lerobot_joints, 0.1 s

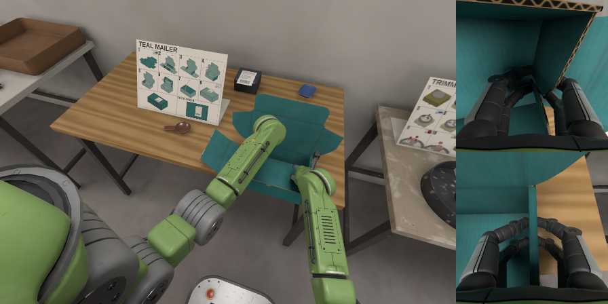R joints -14 -32 73 55 5 -67 126, 587 -123 807, 65 -4 -76, -2 -100 3, 5, tips 19 -10 144, 18 11 144, -18 11 143, -18 -10 142. L joints -19 6 49 45 28 -126 -32, 558 105 797, 8 25 -96, 2 97 26, 0, tips 18 9 147, 18 -4 144, -18 -3 144, -18 10 147. Torso joints 662. Base. Camera 98 23 1501, 57 19 -80, 31 -95 0
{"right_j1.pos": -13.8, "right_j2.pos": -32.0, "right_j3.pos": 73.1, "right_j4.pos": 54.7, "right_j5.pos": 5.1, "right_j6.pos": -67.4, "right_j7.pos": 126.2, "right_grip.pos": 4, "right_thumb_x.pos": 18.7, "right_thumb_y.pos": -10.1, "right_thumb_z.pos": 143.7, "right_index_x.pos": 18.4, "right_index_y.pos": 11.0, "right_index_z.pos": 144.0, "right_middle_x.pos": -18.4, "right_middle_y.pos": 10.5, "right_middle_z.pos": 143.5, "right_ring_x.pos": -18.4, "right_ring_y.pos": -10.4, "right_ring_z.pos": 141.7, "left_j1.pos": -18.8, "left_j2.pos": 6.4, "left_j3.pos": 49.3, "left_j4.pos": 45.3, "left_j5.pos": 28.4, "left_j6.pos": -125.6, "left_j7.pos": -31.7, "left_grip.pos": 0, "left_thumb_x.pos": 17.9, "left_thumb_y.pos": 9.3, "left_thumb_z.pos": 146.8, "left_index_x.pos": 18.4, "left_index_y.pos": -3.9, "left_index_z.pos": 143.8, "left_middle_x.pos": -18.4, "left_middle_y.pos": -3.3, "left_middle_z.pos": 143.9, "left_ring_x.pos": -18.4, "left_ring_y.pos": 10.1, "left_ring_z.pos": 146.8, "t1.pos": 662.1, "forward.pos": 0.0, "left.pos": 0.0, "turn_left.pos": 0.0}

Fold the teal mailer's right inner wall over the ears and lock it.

{"right_j1.pos": -14.3, "right_j2.pos": -34.1, "right_j3.pos": 69.6, "right_j4.pos": 57.5, "right_j5.pos": -0.5, "right_j6.pos": -58.2, "right_j7.pos": 125.6, "right_grip.pos": 0, "right_thumb_x.pos": 18.8, "right_thumb_y.pos": -5.5, "right_thumb_z.pos": 141.7, "right_index_x.pos": 18.4, "right_index_y.pos": 0.5, "right_index_z.pos": 139.4, "right_middle_x.pos": -18.4, "right_middle_y.pos": 1.3, "right_middle_z.pos": 139.6, "right_ring_x.pos": -18.4, "right_ring_y.pos": -6.1, "right_ring_z.pos": 140.9, "left_j1.pos": -18.7, "left_j2.pos": 6.7, "left_j3.pos": 48.0, "left_j4.pos": 44.8, "left_j5.pos": 28.0, "left_j6.pos": -124.5, "left_j7.pos": -32.3, "left_grip.pos": 0, "left_thumb_x.pos": 18.2, "left_thumb_y.pos": -7.2, "left_thumb_z.pos": 139.0, "left_index_x.pos": 18.4, "left_index_y.pos": 13.2, "left_index_z.pos": 135.3, "left_middle_x.pos": -18.4, "left_middle_y.pos": 14.2, "left_middle_z.pos": 134.9, "left_ring_x.pos": -18.4, "left_ring_y.pos": -14.6, "left_ring_z.pos": 134.4, "t1.pos": 660.8, "forward.pos": 0.0, "left.pos": 0.0, "turn_left.pos": 0.0}
